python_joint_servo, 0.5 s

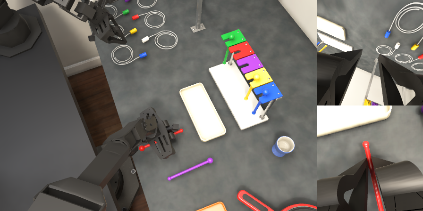R joints 46 20 113 -34 32 -104, 414 -192 35, 44 3 -90, -4 -100 -5, 7. L joints 52 11 98 -23 44 63, 412 117 176, 51 -19 -84, 7 98 -19, 31. Camera 311 -457 831, 13 42 -90, 89 -44 -8
right.servo_j([0.801, 0.350, 1.967, -0.599, 0.554, -1.820])
right.gripper.move(0.007)
left.servo_j([0.901, 0.191, 1.709, -0.407, 0.776, 1.108])
left.gripper.move(0.031)

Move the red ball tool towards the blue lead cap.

right.servo_j([0.961, 0.550, 1.519, -0.484, 0.826, -1.850])
right.gripper.move(0.000)
left.gripper.move(0.030)
